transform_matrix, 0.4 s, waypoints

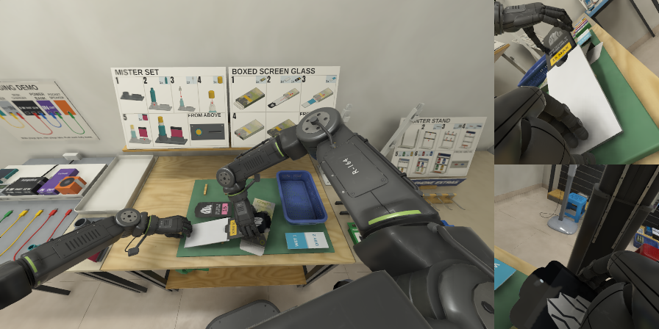R 373 -135 104, -7 -38 -92, -97 24 -3, 74, tips 13 -4 105, 18 83 105, 3 81 105, -11 82 102, -24 78 90. L 444 124 26, -2 -26 -97, 8 96 -26, 14, tips 13 -26 104, 18 -53 105, 3 -53 105, -11 -54 102, -23 -55 92. Base. Camera 131 -24 662, 67 -22 -71, -31 -95 0
right matrix: -0.233 -0.970 -0.069 0.373 -0.892 0.242 -0.382 -0.135 0.388 -0.028 -0.921 0.104; gripper: 0.074; thumb: 0.013 -0.004 0.105; index: 0.018 0.083 0.105; middle: 0.003 0.081 0.105; ring: -0.011 0.082 0.102; little: -0.024 0.078 0.090
left matrix: -0.996 0.081 -0.022 0.444 0.084 0.962 -0.260 0.124 0.000 -0.261 -0.965 0.026; gripper: 0.014; thumb: 0.013 -0.026 0.104; index: 0.018 -0.053 0.105; middle: 0.003 -0.053 0.105; ring: -0.011 -0.054 0.102; little: -0.023 -0.055 0.092
base: 0.000 0.000 0.000

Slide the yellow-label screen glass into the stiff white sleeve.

right matrix: -0.236 -0.970 -0.062 0.385 -0.902 0.243 -0.358 -0.094 0.362 -0.029 -0.932 0.087; gripper: 0.059; thumb: 0.013 0.002 0.106; index: 0.018 0.078 0.106; ring: -0.010 0.081 0.102
left matrix: -0.996 0.082 -0.022 0.443 0.085 0.962 -0.258 0.124 0.000 -0.259 -0.966 0.025; gripper: 0.015; index: 0.018 -0.055 0.106; ring: -0.011 -0.053 0.102
